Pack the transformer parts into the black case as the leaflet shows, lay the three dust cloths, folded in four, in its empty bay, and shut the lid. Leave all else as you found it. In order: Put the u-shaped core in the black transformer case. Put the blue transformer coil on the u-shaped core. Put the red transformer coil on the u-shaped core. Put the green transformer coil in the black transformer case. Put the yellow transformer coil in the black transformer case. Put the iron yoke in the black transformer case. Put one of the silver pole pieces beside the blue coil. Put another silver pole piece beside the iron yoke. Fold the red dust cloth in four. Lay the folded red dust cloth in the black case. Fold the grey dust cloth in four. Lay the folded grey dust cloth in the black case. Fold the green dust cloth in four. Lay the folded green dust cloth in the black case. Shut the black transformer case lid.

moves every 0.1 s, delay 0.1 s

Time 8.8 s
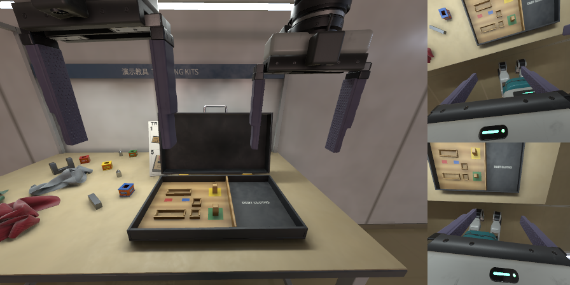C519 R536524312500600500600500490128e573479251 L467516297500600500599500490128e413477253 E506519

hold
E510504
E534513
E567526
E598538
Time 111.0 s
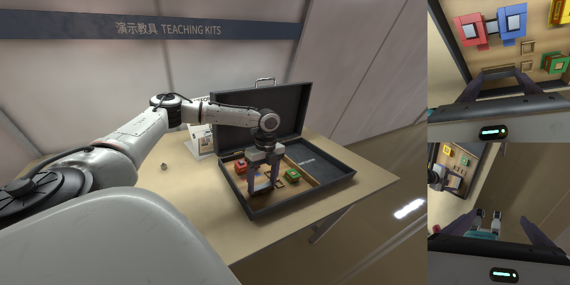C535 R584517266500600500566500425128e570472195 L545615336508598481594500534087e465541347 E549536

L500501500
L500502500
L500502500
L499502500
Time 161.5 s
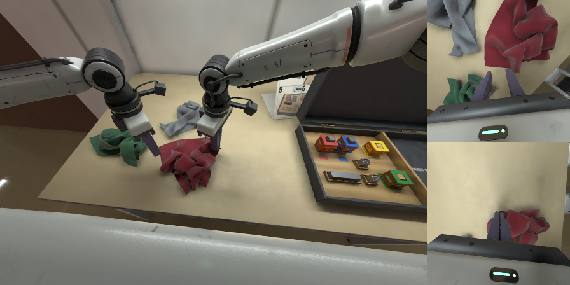C554 R501606321500600499455500411003e564509295 L449602317500600499556499417040e381533285 E506554

L503509509501508500500
L503510507501508500500
L503510505500509500500
L502512504500509500500
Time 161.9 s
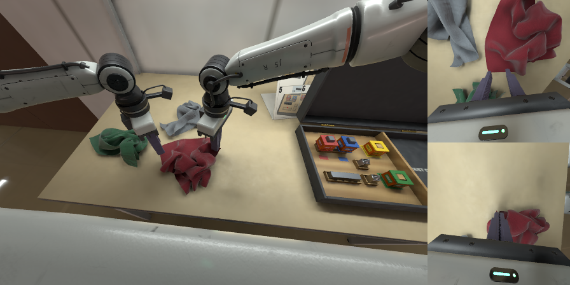C554 R501606321500600499455500411003e564509295 L451606321500600499545499410040e383535287 E506554

L500516502501506500500
L500519500500503500500
L500517500
L501513500
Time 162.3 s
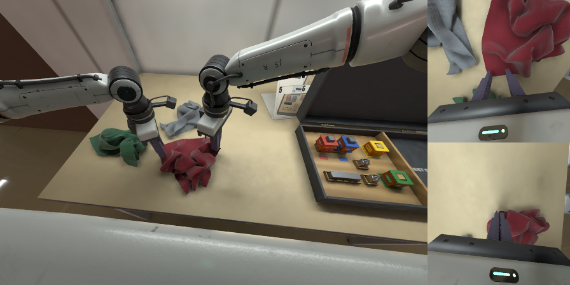C554 R501606321500600499455500411003e564509295 L451614321500600499539499408040e384538288 E506554

L500507500501500500500
hold
hold
hold
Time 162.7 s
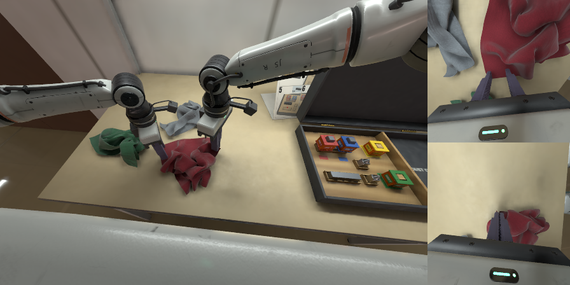C554 R501606321500600500455500411003e564509295 L451616321500600500539500408040e384539288 E506554

hold
L500501500
L500502500
L500503500
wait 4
L499504500500500500493
hold
L500503500
hold
L500503500500500500493
hold
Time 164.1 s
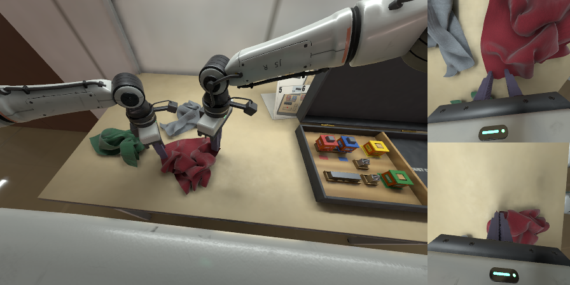C554 R501606321500600500455500411003e564509295 L451616321500600500539500408027e384539288 E506554

L499504500500500500493
hold
L499504500499500500493
hold
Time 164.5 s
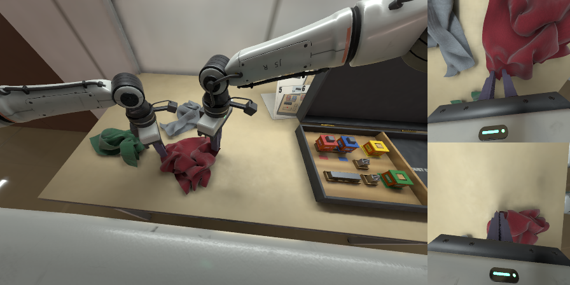C554 R501606321500600500455500411003e564509295 L451616322500600500539500408013e384539288 E506554

L500504499500500501495
hold
L500504499499500500497
hold
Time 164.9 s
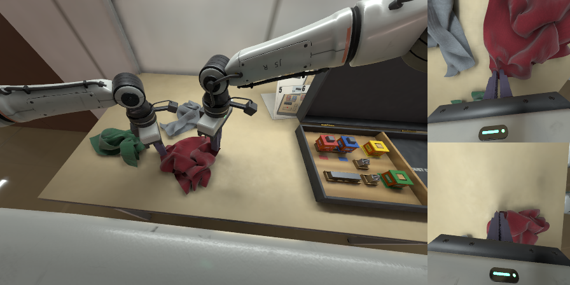C554 R501606321500600500455500411003e564509295 L451616322500600501539501408003e384539288 E506554

hold
hold
L500504499500500500497
L500503499
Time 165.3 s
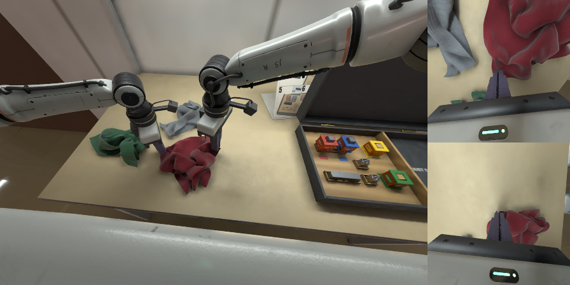C554 R501606321500600500455500411003e564509295 L451616322500600500539500408002e384539288 E506554

hold
L500504499
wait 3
L500503499
hold
hold
R503494500500497500500 L500496499499503500500
R507487500500494500500 L501487499499506500500
R511480499500492500500 L503476500500507500500
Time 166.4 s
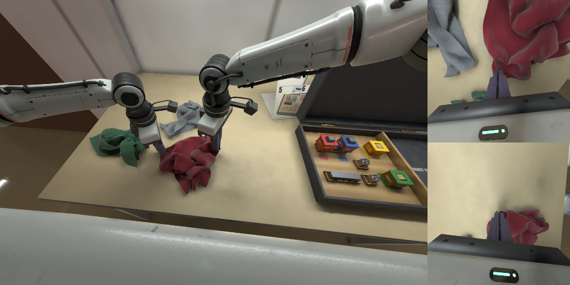C554 R502604321500600500458500409003e566507294 L451614321500600499536499407002e384538288 E506554

R514476498500491500500 L504469500500509500500
R515474497500491500500 L505467500500510501500
R516474497500493500500 L507468500500510501500
R517474497500494500500e517485489 L508469500500509500500
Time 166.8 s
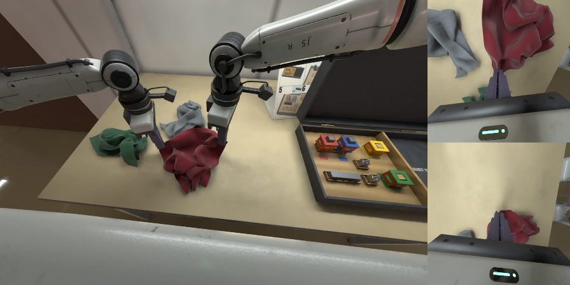C554 R508594320500600500469500405003e574502290 L453601321500600500523500403002e386533290 E506554

R517474497500495500500 L509469500500507500500
R516474497499495500500 L511469500499507500500e510485508
R517474498499495499500 L513470500499507500500e510485508
R518475497500496499500 L514471500500507500500e512484508
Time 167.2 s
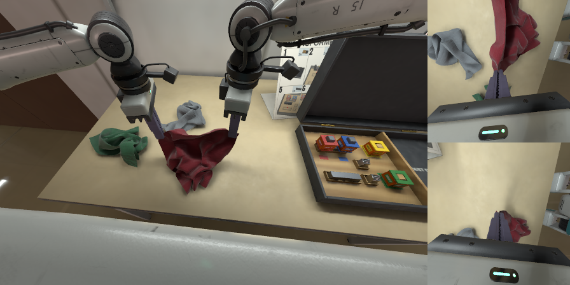C554 R515582319499600500477500403003e582496286 L457587321500600499511499401002e389527293 E506554

R518475497500496500500 L514471500500506500500e514487509
R518474497499495500500 L516471500500506500500e515487509
R518475497499495500500 L516472500500507500500
R518476497500496500500 L516473499500507500500
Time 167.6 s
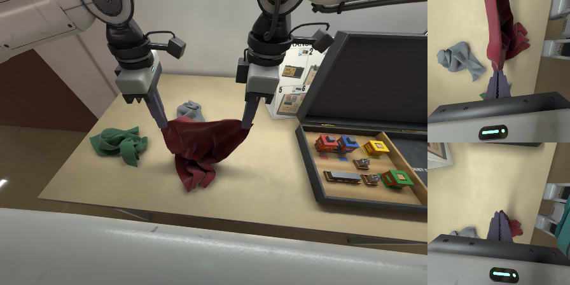C554 R523570317500600500484500401003e589493280 L464574321500600499502499400002e396520297 E506554

R519475497500497499500 L517473499500506500500
R519475497500498499500 L518473499500504500500e517476504
R519476498500498500500 L518473499500503500500e517473502
R520477497 L519473499e518476502
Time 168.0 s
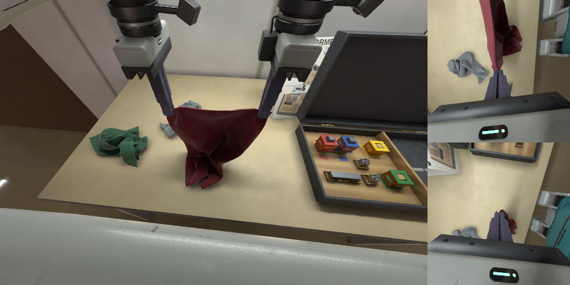C554 R532559316500600500488500401003e596490274 L472562321499600499494499400002e404511299 E506554

R521477498 L520475498500501500500e519475500
R521477498500499499500 L521476498500501500500e520476499
R521477497 L522476498e521477498
R519479498499499500500 L520478498500501500500e520478497
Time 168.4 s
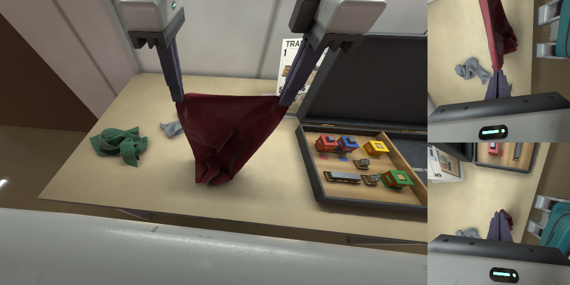C554 R541549315500600500490500401003e601488269 L481550320499600499492499400002e413500299 E506554

R517482498499499500500 L518481498e518483497
R514486499 L515485499500501499500e514489499
R511490499 L511489499
R505494500 L506494499
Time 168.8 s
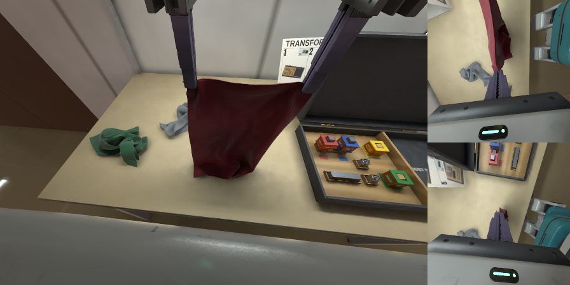C554 R548542314500600500491500400003e604488265 L488542319500600499491499400002e420495298 E506554

hold
R500500500
hold
hold
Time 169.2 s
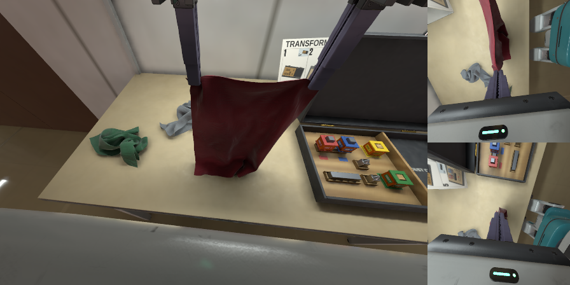C554 R549541314500600500490500400003e604488265 L489542319500600499491499400002e420495298 E506554

R500500500500499500500
hold
hold
hold
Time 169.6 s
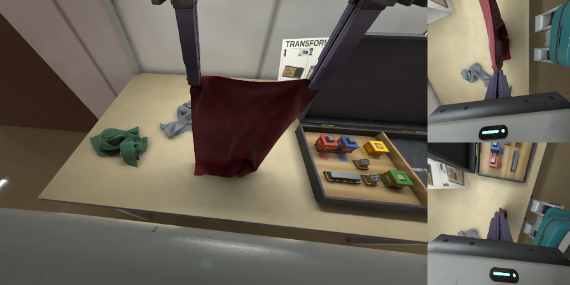C554 R549541314500600500491500400003e604488265 L489542319500600499491499400002e420495298 E506554

hold
hold
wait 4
R500494500 L500494500
R501487501 L500486501e504489494
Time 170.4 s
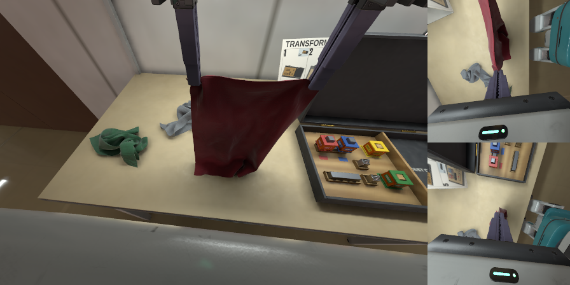C554 R549541314500600500491500400003e604488265 L489541319500600499491499400002e420494298 E506554

R502480502 L501479502e507482490
R503475504 L502475504501501500500e509483491
R503474507 L502474507e512484492
R504476510 L503475510e515484491
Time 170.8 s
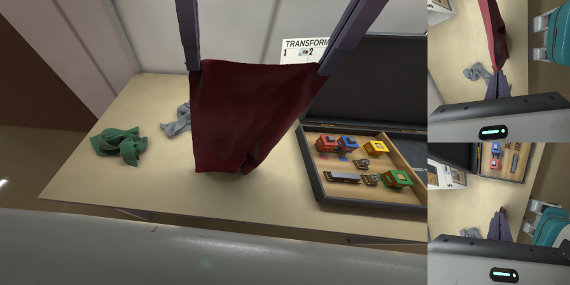C554 R550531316500600500491500400003e600485265 L490532321500600500490500400002e424487294 E506554

R506481515 L505480515e518488494
R509486520e487492503 L506485520e521491497
R510492524e485492503 L507491524e524494498
R509495525e486497507 L509494526e526498500
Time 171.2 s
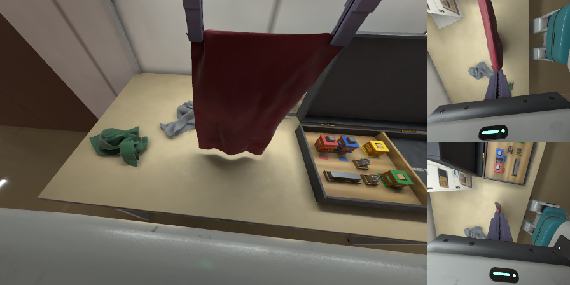C554 R553523323500600499491499400003e594482267 L492523328500600499490499400002e433483292 E506554

R510497525 L509496526
R510498525 L509498526
R509498524 L508499525
R508499521501500499500 L507499522
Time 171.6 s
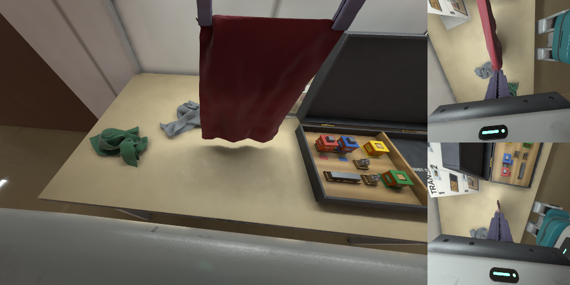C554 R557522334500600499491499400003e588483273 L496522339500600499490499401002e447485294 E506554

R506500517 L505499517
R505500512 L504500512
R502500506 L502500507
R501500502
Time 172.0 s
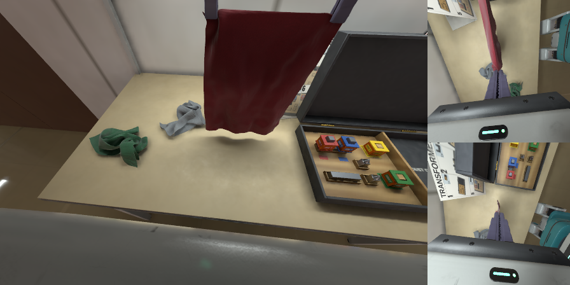C554 R560522341500600500491500400003e584485276 L498522346500600500490500400002e457488294 E506554

hold
hold
hold
hold
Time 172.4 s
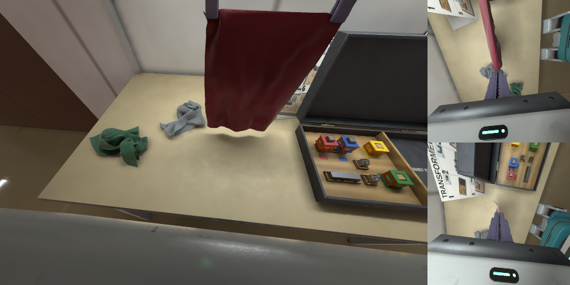C554 R560522341500600500491500400003e584485277 L498522347500600500490500400002e457488294 E506554

hold
hold
hold
hold
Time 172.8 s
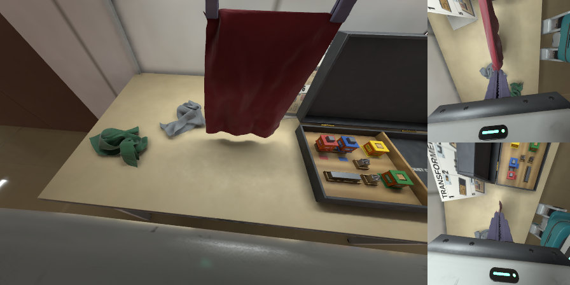C554 R560522341500600500491500400003e584485276 L498522346500600500490500400002e457488294 E506554

hold
hold
hold
hold
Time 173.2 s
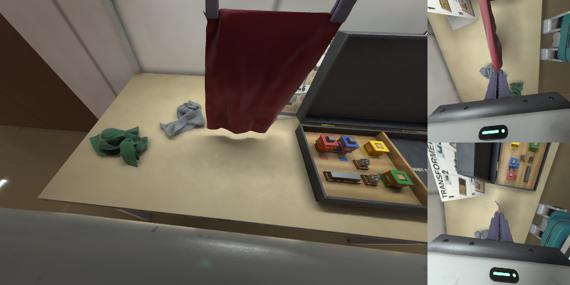C554 R560522341500600500491500400003e584485276 L498522346500600500490500400002e457488294 E506554

hold
hold
hold
hold
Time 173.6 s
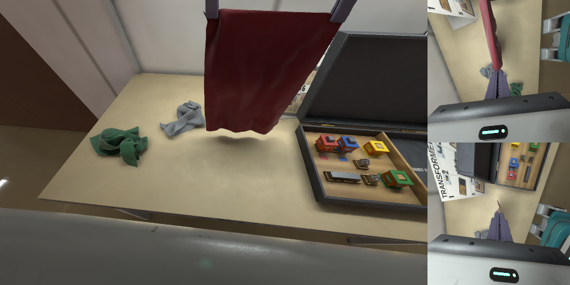C554 R560522341500600500491500400003e584485276 L498522346500600500490500400002e457488294 E506554

hold
hold
hold
hold
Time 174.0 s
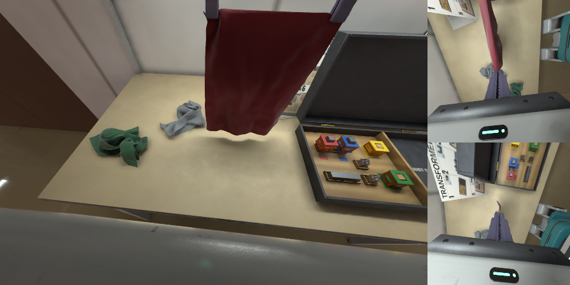C554 R560522341500600500491500400003e584485276 L498522346500600500490500400002e457488294 E506554

hold
hold
hold
hold
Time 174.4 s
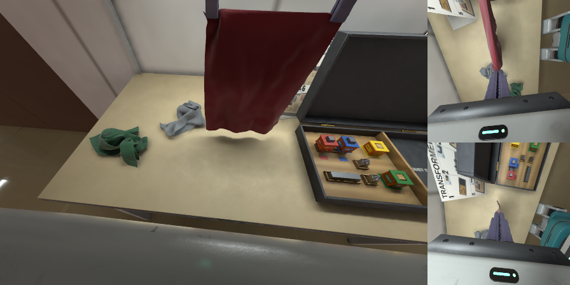C554 R560522341500600500491500400003e584485276 L498522346500600500490500400002e457488294 E506554

hold
hold
hold
hold
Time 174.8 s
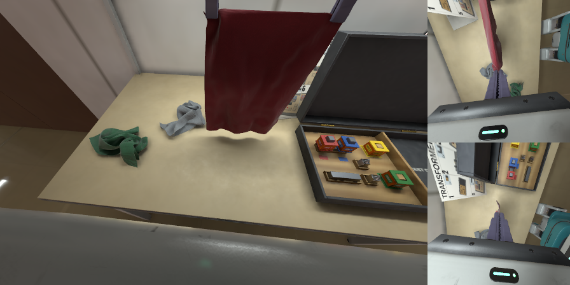C554 R560522341500600500491500400003e584485276 L498522346500600500490500400002e457488294 E506554

hold
hold
hold
hold
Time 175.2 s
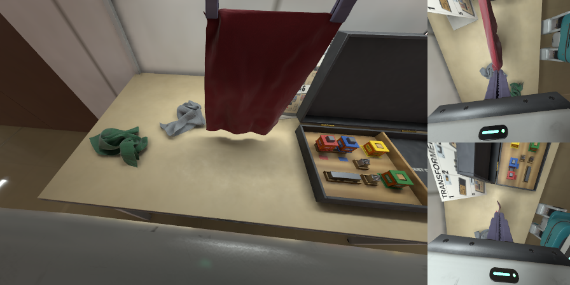C554 R560522341500600500491500400003e584485276 L498522346500600500490500400002e457488294 E506554

hold
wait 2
R499505496 L500505496
R499510491 L500510491
R499515486 L499515486
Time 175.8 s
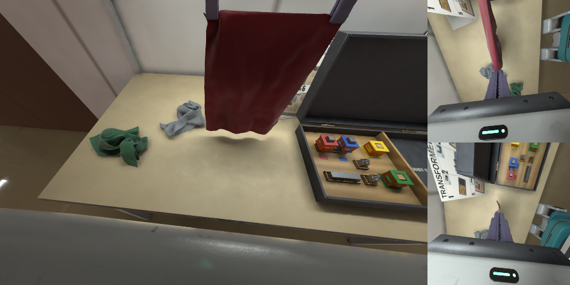C554 R559523340501600500491500400003e587485275 L498523345500600500490500400002e451488295 E506554

R499518483 L499518483500500500500e469496502
R498520482 L499520482
R498520481 L498520481
R498520481 L498520481
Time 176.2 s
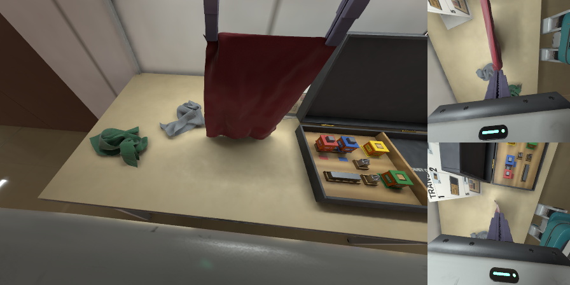C554 R559532332501600500491501400003e597486270 L498532338499600501490501400002e439487296 E506554

R498519482e516503488 L498520481
R498519482e515503488 L498520481
R499519481e515505490 L498519481
R499519481e515505490 L499519481
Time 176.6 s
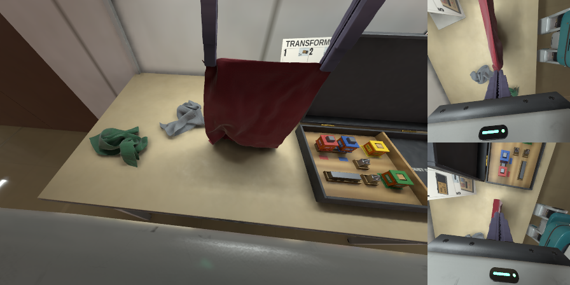C554 R558540324501600501491501400003e604488265 L497540329500600501490501400002e431488296 E506554

R498519481 L498519481
R498519481 L498519481
R498519481 L498519481e490501498
R499519481 L498519481e491500498
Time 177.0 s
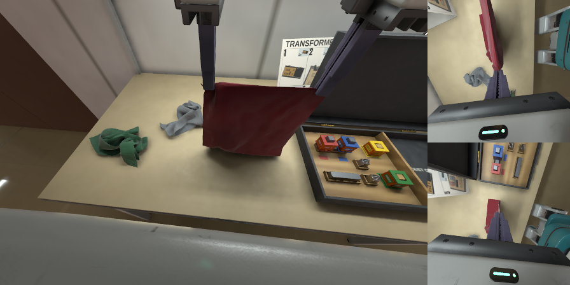C554 R557549316501600500491501400003e610491261 L496549321500600501490501400002e425489296 E506554

R499519481 L498518481
R498519481 L498519481
R498519480 L498519481
R498519480 L498518481
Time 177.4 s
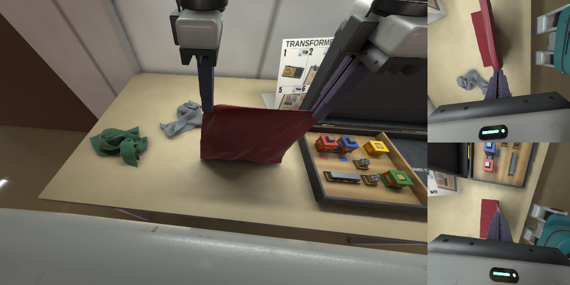C554 R557558307501600500491500400003e614493258 L495558312500600501490500400002e422490296 E506554

R499518480 L498518480
R499518481e508504492 L498519480e497500499
R498518480e507504492 L498519480
R498518480e507505494 L498518480
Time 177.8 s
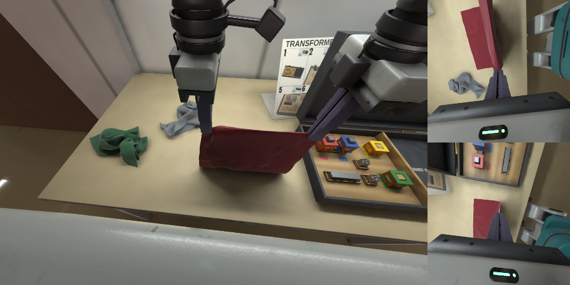C554 R556566298500600500491500400003e618496255 L494566304500600500490500400002e420491296 E506554

R498518480e507506495 L498518481
R498518480e507506495 L498518480
R498518480e506506495 L498518480
R499518480e506506495 L499518480
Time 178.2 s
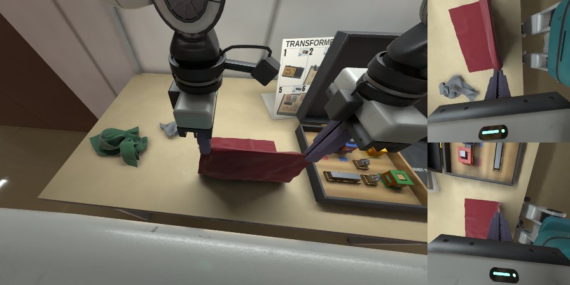C554 R555574289500600500491501400003e620498253 L494574295500600501490501400002e420492296 E506554

R498518480e505505497 L498517480
R498516481e505505498 L498516481
R498514484e504505499 L499514483
R499511487e504504498 L499512487
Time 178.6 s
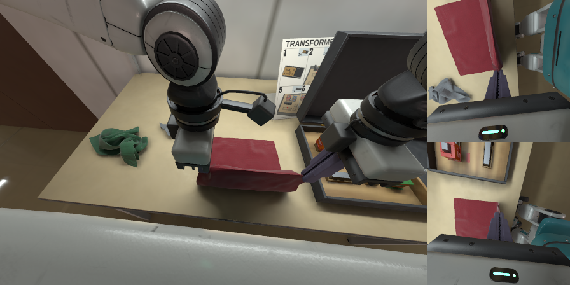C554 R554581281500600500491500400003e622501252 L493582286500600500490500400002e423492297 E506554

R499508490e502502499 L499509490
R500505495e501501499
R500502498e501500499 L499501499
R500500500
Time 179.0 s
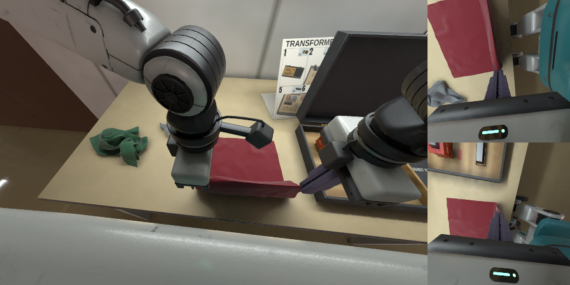C554 R554584277500600500491500400003e623501251 L493584283500600500490500400002e423492297 E506554

hold
hold
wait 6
R500500506 L500500505
R500500512 L500500512
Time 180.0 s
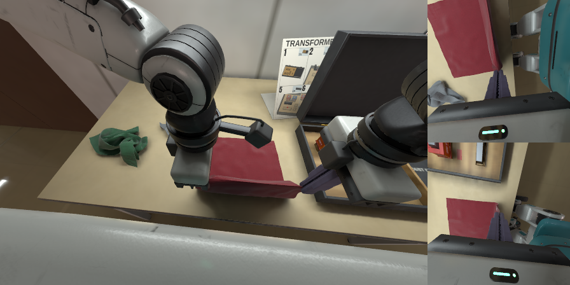C554 R554584278500600500491500400003e622501252 L493584283500600500490500400002e423492297 E506554

R501500518 L499500518
R501500522 L499500521
R501501524 L499501523
R501501524 L498502523
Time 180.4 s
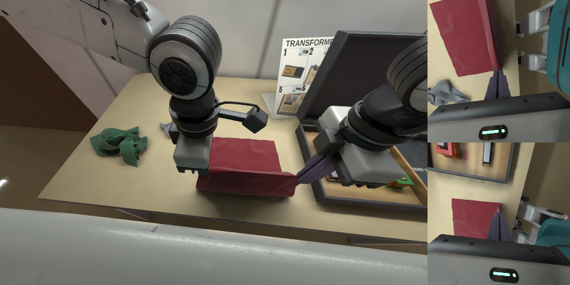C554 R554584286500600500491500400003e620501256 L492584291500600500490500400002e421496299 E506554

R501501524e494498509 L498501523e497503501
R501502523e493497509 L499501523e498502501
R501503523 L499503523
R501504523 L498506523
